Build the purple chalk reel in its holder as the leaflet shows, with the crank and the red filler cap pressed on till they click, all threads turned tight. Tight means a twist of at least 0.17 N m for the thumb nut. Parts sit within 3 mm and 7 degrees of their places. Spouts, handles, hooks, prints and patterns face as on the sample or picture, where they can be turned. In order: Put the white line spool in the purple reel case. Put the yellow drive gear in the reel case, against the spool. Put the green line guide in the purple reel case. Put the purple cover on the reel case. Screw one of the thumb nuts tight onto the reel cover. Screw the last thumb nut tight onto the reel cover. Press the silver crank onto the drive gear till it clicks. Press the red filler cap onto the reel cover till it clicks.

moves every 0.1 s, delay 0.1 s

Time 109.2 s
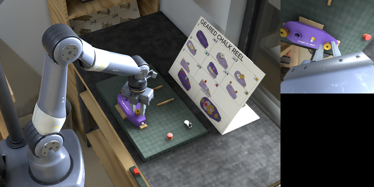C544 R497798524500600500594500466029e443685489

R500499499500445500500
R499499499500444500500
R499499499500444500500
R500500499500445500500
R500500499500445500500
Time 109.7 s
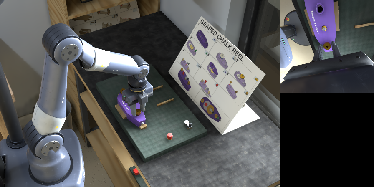C544 R497798524500600499571500571029e443685489

R500500500500444500500
R499499500500445500500
R500499499500445500500
R500499499500452500487
R500500499500490500500
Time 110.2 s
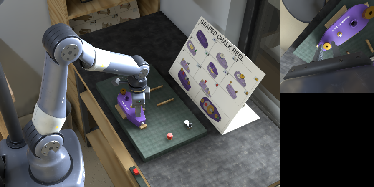C544 R497798524500600499478501598025e443685489

R499500499500532500500
R499500499501552500500
R500500499501555500500
R500500500500555500500
R500500500500556500500
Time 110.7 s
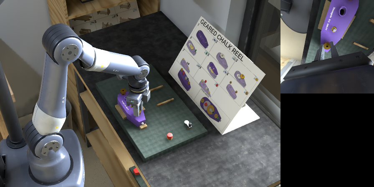C544 R497798524500600500558501582021e443685489

R500500499500555500500
R500500499500555500500
R500500499500555500500
R500500499500556500500
R500500499500556500500
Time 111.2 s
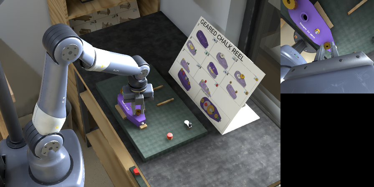C544 R497798524500600500600500491021e443685489

R500500499500555500500
R500500499500555500500
R500500499500556500500
R500500499500555500500
R500500499500555500500
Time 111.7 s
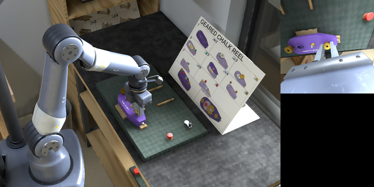C544 R497798524500600500544500410021e443685489

R500500499500556500500
R500500499500556500500
R500500499500556500500
R500500499500556500500
R500500499500555500500
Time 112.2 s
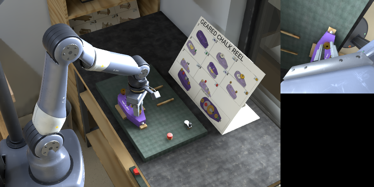C544 R497798524500600500444500417021e443685489

R500500499500556500500
R500500498500556500500
R500500498500555500500
R499500498500556500500
R499500498500555500500
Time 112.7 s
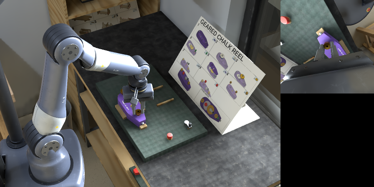C544 R497798524500600500400500507021e443685489

R499500498500556500500
R499500498500552500500
R499500499500532500500
hold
R500500499500502500500
